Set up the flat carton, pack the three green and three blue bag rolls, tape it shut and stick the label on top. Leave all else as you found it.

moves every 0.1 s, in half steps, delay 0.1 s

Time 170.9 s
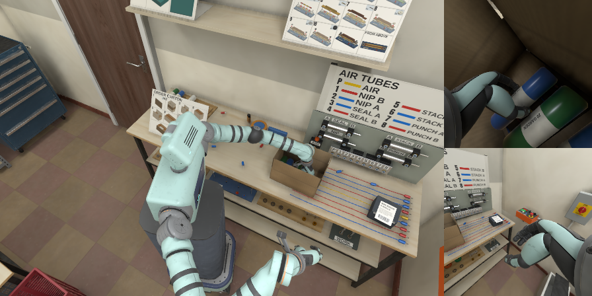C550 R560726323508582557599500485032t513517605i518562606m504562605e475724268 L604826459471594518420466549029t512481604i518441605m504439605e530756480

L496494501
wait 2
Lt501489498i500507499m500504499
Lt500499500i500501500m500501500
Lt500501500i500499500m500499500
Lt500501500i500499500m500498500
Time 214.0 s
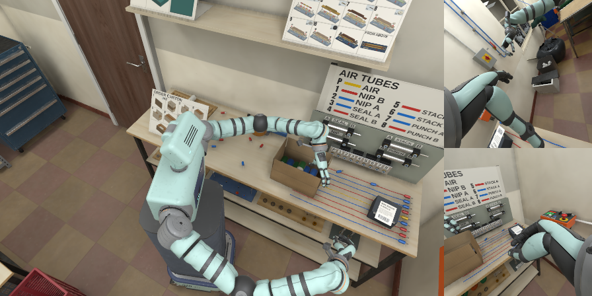C550 R598748340495557582600500507005t513530604i518548605m504548605e507745296 L595750408497598480482519597081t513528592i518393593m503393594e536735480

L497480467493514496500
L496494497
hold
hold
R498498502
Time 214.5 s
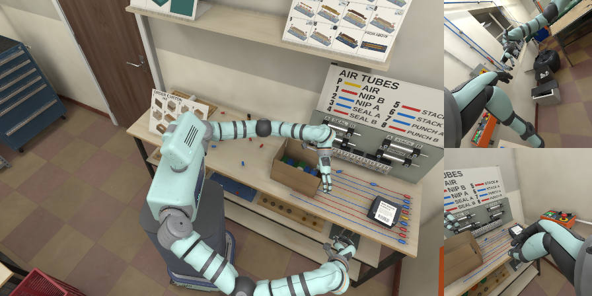C550 R598748340495557582600500507005t513530604i518548605m504548605e506745296 L595746401496597476493524597081t513528592i518393593m503393594e539733470

hold
R500498500 L498498502
R500498502
hold
R498496502
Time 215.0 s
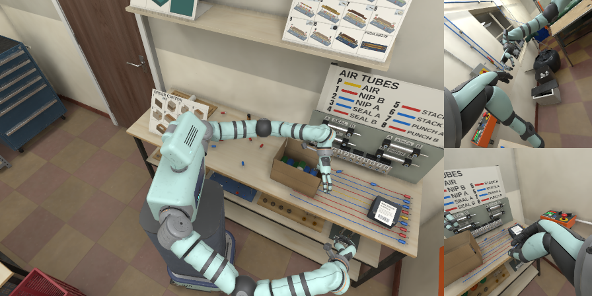C550 R598749340495557582600500507005t513530604i518548605m504548605e507745297 L595747401496597476493524597081t513528592i518393593m503393594e539733470

hold
B500500501
B502497506
B504493515
B506490524
